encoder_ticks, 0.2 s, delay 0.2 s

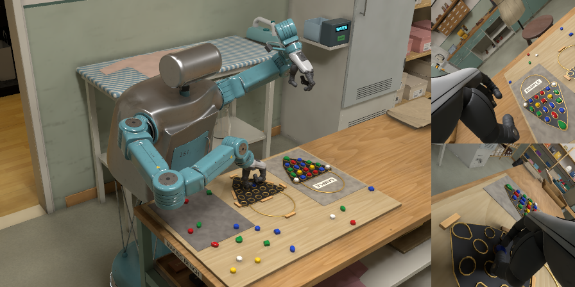R joints 97 29 -79 119 75 -63 15, 449 17 836, 0 0 -100, 26 96 0, 3, tips 18 33 106, 18 59 108, 6 43 69. L joints 134 65 -61 114 99 -105 41, 451 292 1115, 0 -1 -100, -98 19 -1, 21, tips 16 -22 107, 17 -72 108, 6 -44 74. Torso joints 140. Base. Camera 1322 -1333 1842, -54 70 -46, 79 62 1
3146,2379,1144,3399,2901,1330,2220,3,18,33,106,18,59,108,6,43,69,3573,2789,1356,3343,3177,855,2515,21,16,-22,107,17,-72,108,6,-44,74,140,0,0,2048

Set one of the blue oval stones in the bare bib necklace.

3152,2378,1149,3401,2908,1325,2222,0,18,38,104,19,52,105,6,43,65,3573,2790,1356,3344,3177,855,2515,21,16,-22,107,16,-72,108,6,-44,73,140,0,0,2048
